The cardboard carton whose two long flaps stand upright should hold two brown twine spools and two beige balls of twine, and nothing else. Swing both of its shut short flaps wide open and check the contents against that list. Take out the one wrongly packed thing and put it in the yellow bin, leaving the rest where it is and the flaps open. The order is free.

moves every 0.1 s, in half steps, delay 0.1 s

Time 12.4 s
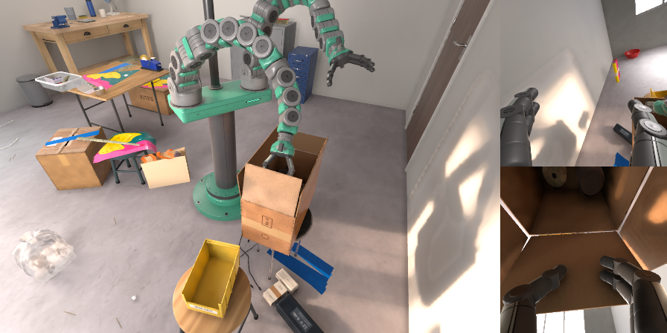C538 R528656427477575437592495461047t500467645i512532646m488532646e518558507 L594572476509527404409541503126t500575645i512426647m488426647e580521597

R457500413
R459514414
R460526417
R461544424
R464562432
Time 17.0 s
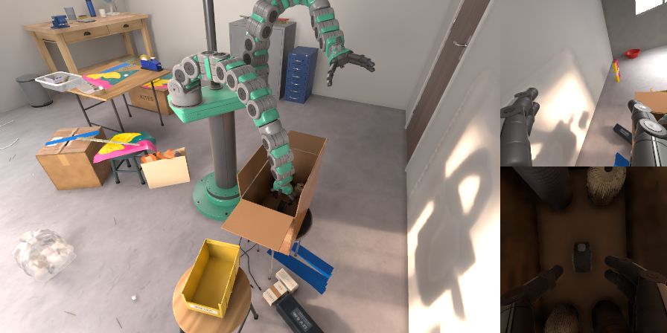C538 R545727468511597522590500456059t500462645i512538646m488538646e515605476 L594572476509527404409541503126t500575645i512426647m488426647e580521597

R505558509t500505500i500495500m500495500
R503552508t500505500i500495500m500495500 L500500500
R503542508t500504500i500495500m500495500
R502526505t500504500i500495500m500495500
Rt500504500i500495500m500495500
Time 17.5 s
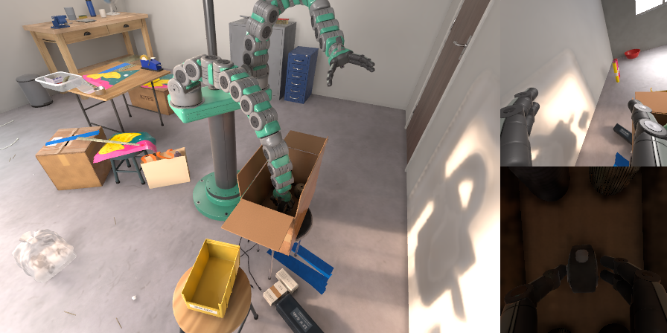C538 R546741470510597522590500456045t500469645i512531647m488531647e517618478 L594572476509527404409541503126t500575645i512426647m488426647e580521597

Rt500504500i500495500m500495500
Rt500504500i500495500m500495500
Rt500504500i500495500m500495500
Rt500504500i500495500m500495500
Rt500504500i500495500m500495500
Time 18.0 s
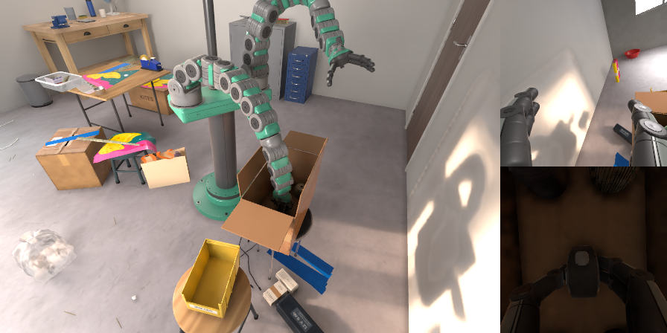C538 R546742471511597522590500456033t500474645i512525647m488525647e517619478 L594572476509527404409541503126t500575645i512426647m488426647e580521597

Rt500500501i500499500m500499500
Rt500513496i500490497m500490497
Rt500525489i500481493m500481493
Rt500533483i500475489m500475489
Rt500531484i500475489
R500500500t500531484i500474489m500474489
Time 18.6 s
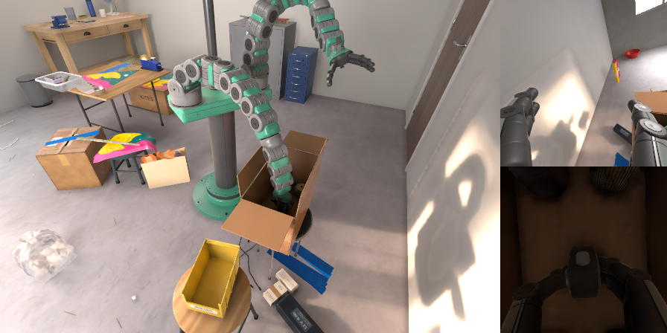C538 R546742471511597522590500456025t500478645i512521646m488521646e517619478 L594572476509527404409541503126t500575645i512426647m488426647e580521597

R500486500
R499464497
R498436495
R499410493
R500394491
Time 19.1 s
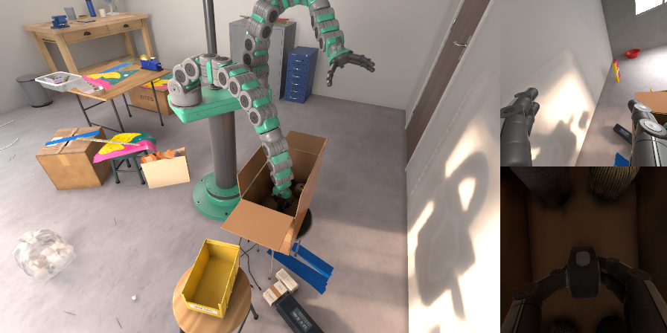C538 R545733470511597521590500456025t500478645i512521646m488521646e517612478 L594572476509527404409541503126t500575645i512426647m488426647e580521597

R496390489
R493390483502502501500
R492390476502504501500
R485396471502508501500
R483398461500510500500
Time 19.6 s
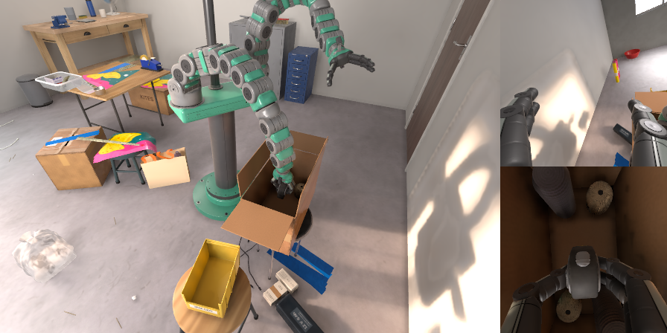C538 R543704466511597521589500454025t500478645i512521646m488521646e511585475 L594572476509527404409541503126t500575645i512426647m488426647e580521597

R479402450500512500500
R477406442500516500500
R468416436501520503500
R467420431500524500500
R459430427500526500500
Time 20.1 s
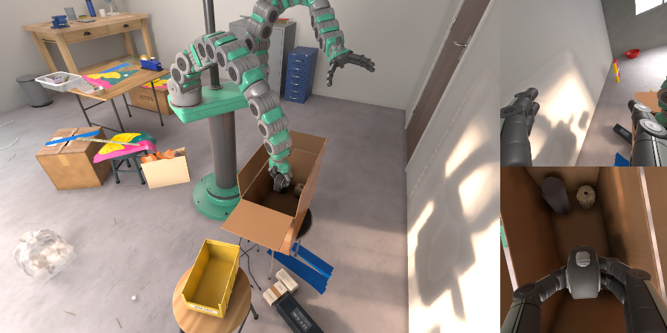C538 R537679452514597519581500441025t500478645i512521646m488521646e499565469 L594572476509527404409541503126t500575645i512426647m488426647e580521597

R451442426502530501500
R448452424502534501500
R445462425500536500500
R443472429499536502500
R443480433499536502500
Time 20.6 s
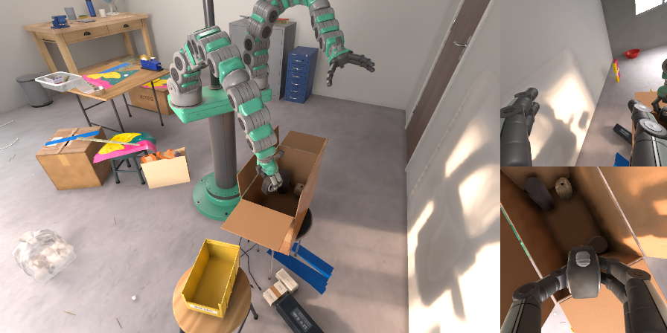C538 R523666432520597515559500419025t500478645i512521646m488521646e483556460 L594572476509527404409541503126t500575645i512426647m488426647e580521597

R442488435500538500500
R444494436498538499500
R443498438498538499500
R443500439500536500500e457514484
R443500439500536500500
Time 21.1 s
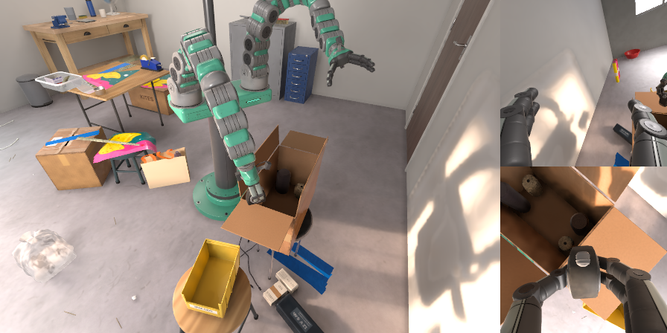C538 R507664414524597506527500404025t500478645i512521646m488521646e469556453 L594572476509527404409541503126t500575645i512426647m488426647e580521597

R442500441499538502500
R443498438499538502500 L500500500
R443500438499536502500
R443502439500536500500
R442500437498538499500
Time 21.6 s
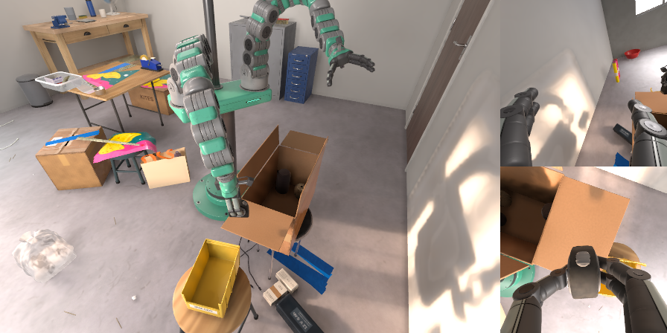C538 R492664397524597499492501400025t500478645i512521646m488521646e459560448 L594572476509527404409541503126t500575645i512426647m488426647e580521597

R444502440497538501500
R449510445499536502500
R453522449500536500500
R458536458500538500500
R465546461497538501500
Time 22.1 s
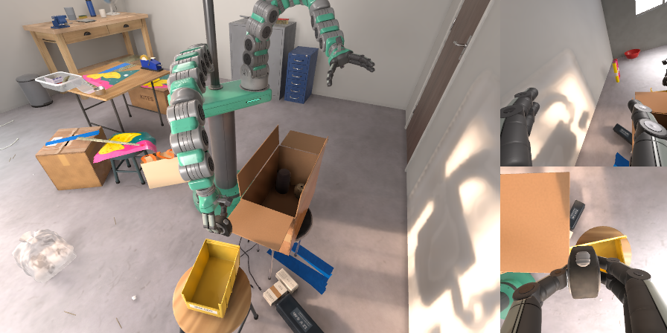C538 R477668381522597491458501409025t500479645i512521646m488521646e454569443 L594572476509527404409541503126t500575645i512426647m488426647e580521597

R472560467499536502500
R478574476500536500500
R484586483498538499500
R489596490497536501500
R495598496497532501500
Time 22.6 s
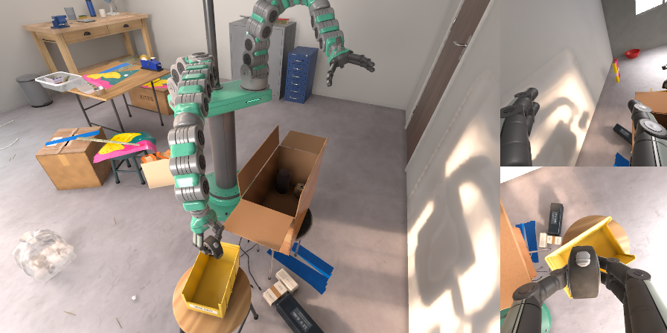C538 R471685374518597484432501427025t500479645i512521646m488521646e455586440 L594572476509527404409541503126t500575645i512426647m488426647e580521597

R499588502500526500500
R501564503500520500500
R501540503499512502500
hold
hold
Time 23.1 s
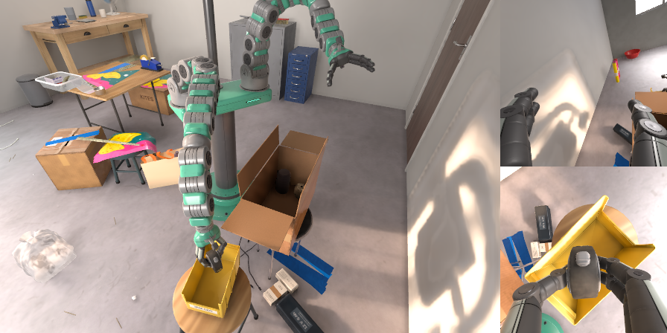C538 R470705373513597480417500444025t500478645i512521646m488521646e459603440 L594572476509527404409541503126t500575645i512426647m488426647e580521597

hold
hold
R501518498
R502540496
R501562498
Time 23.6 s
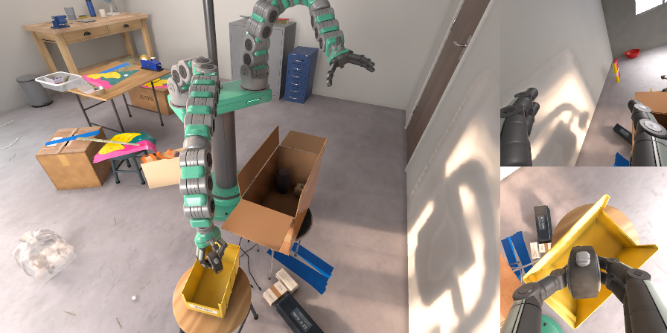C538 R470708373513597480417500444025t500478645i512521646m488521646e459604440 L594572476509527404409541503126t500575645i512426647m488426647e580521597

R504574497
R503578495e487558481
R503578495498500499500e479550474
R500568496e476548480
R501556494e478544485
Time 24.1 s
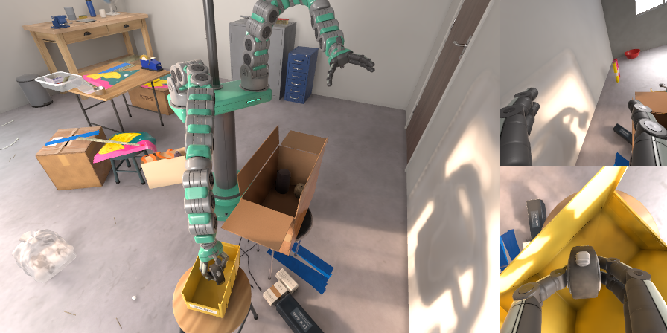C538 R471728372513597481417500444025t500478645i512521646m488521646e458621436 L594572476509527404409541503126t500575645i512426647m488426647e580521597

R503536495e483530490
R501522498e487520494 L500500500
R500516500e492518498
R500516500e496518500
hold
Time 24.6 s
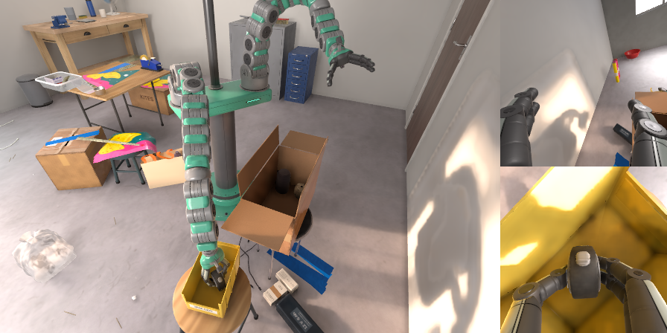C538 R471737371513597480417500444025t500479645i512521646m488521646e454630434 L594572476509527404409541503126t500575645i512426647m488426647e580521597

R500500500
L500500500
hold
R500500500t500524490i500479492m500479492
R500502500t500508497i500493498m500493498
R500502500t500499500i500501500m500501500
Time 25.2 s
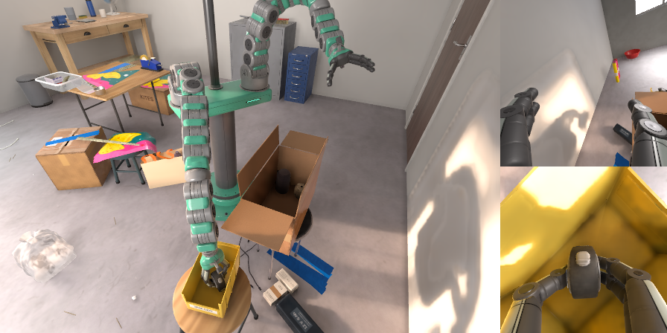C538 R471738371513597480417500444025t500478645i512521646m488521646e454631434 L594572476509527404409541503126t500575645i512426647m488426647e580521597

Rt500499500
Rt500499500i500502500m500502500
R500498500t500499500i500502500m500502500
R500492500t500495500i500506500m500506500
R499478502t500487500i500511500m500511500
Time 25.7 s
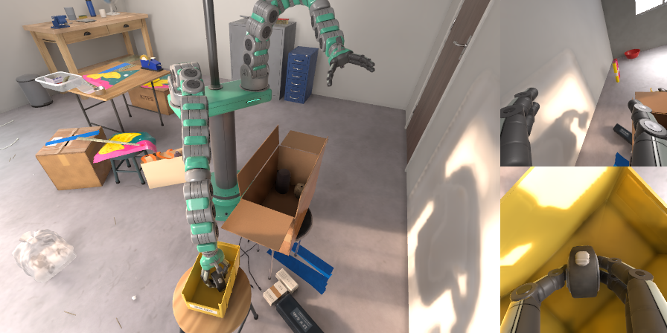C538 R471738371513597480417500444032t500475645i512524647m488524647e454631434 L594572476509527404409541503126t500575645i512426647m488426647e580521597

R498462504t500484500i500516500m500516500
R496440503t500485500i500516500m500516500
R496418503i500511500m500511500
R495410506
R494404508
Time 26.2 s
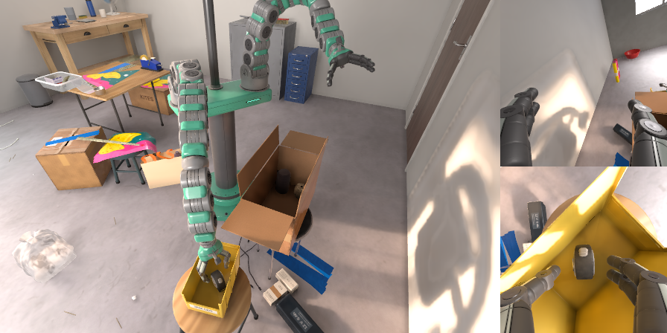C538 R471722372514597479417499444069t500456645i512543647m488543647e454615433 L594572476509527404409541503126t500575645i512426647m488426647e580521597

R494404508
R494404508
R492408507
R492416507
R495434506
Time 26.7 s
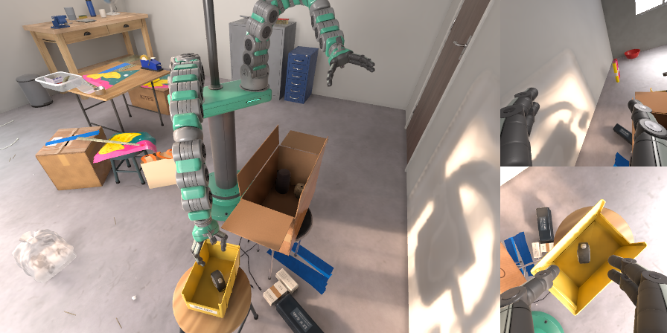C538 R469697375514597479417500444071t500456645i512544647m488544647e452589435 L594572476509527404409541503126t500575645i512426647m488426647e580521597

R496454505
R497476501
R500492500
hold
hold
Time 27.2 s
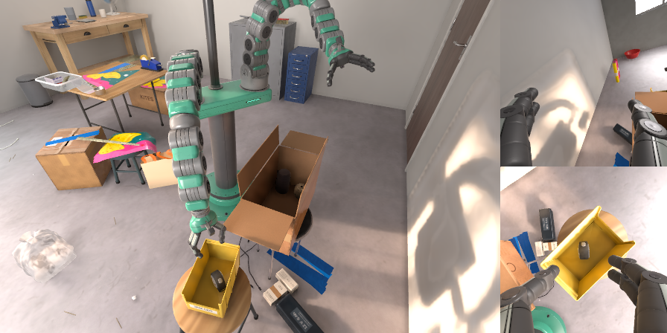C538 R468689376513597480417500444071t500456645i512544647m488544647e450580437 L594572476509527404409541503126t500575645i512426647m488426647e580521597

hold
hold
hold
hold
hold
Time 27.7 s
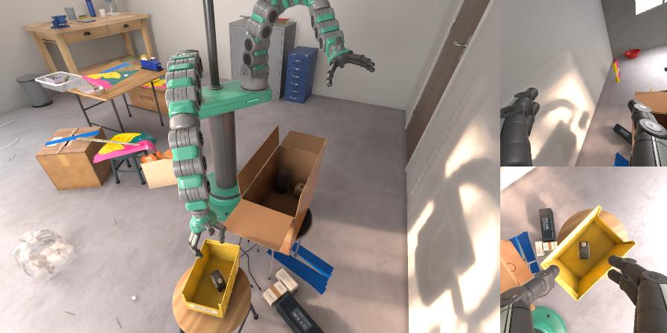C538 R468689376513597480417500444071t500456645i512544647m488544647e450580437 L594572476509527404409541503126t500575645i512426647m488426647e580521597

done
